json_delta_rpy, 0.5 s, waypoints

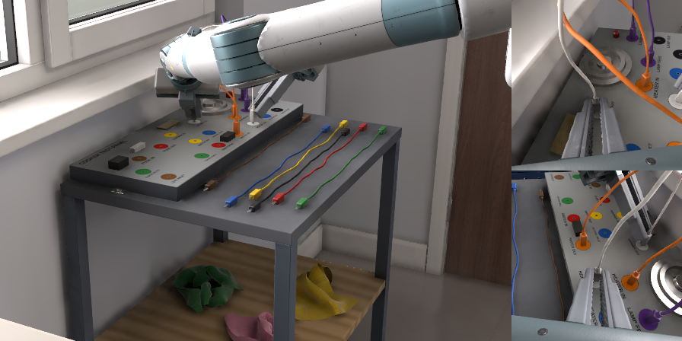R 671 -118 839, 32 69 -65, 91 -42 0, 11. L 792 -46 840, 31 -70 -64, -92 -40 -1, 11. Base. Camera -83 1503 1394, 39 -84 -36, -90 -43 1

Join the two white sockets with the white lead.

{"right": {"position": {"x": 0.8, "y": 0.4, "z": -3.3}, "rotation": {"roll": -0.4, "pitch": 0.5, "yaw": 0.0}, "grip": 0.00}, "left": {"position": {"x": 0.3, "y": -0.6, "z": -3.6}, "rotation": {"roll": 0.6, "pitch": 0.6, "yaw": -0.1}, "grip": 0.00}, "base": {"forward": -0.1, "left": 0.2, "turn_left": 0.0}}
